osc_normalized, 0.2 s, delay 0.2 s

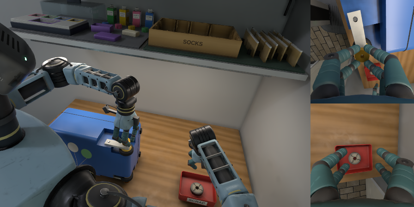R 520 -326 163, 42 -8 -90, 31 -92 23, 58, tips 19 -38 131, 19 37 131, -19 37 131, -19 -37 131. L 370 -52 248, 0 0 -100, 99 15 0, 6, tips 19 10 130, 19 -12 130, -19 -12 131, -19 12 130. Base. Camera -38 -393 774, 72 41 -56, 53 -84 8

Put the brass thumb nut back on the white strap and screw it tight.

[0.000, 0.000, 0.000, 0.000, 0.000, 0.000, -0.05, 0.000, 0.000, 0.000, 0.000, 0.000, 0.000, 0.000, 0.000, 0.000, 0.000, 0.000, 0.000, -0.005, 0.001, -0.017, 0.000, 0.000, 0.000, 1.00, 0.000, 0.000, 0.000, 0.000, 0.000, 0.000, 0.000, 0.000, 0.000, 0.000, 0.000, 0.000, 0.000, 0.000, 0.000]
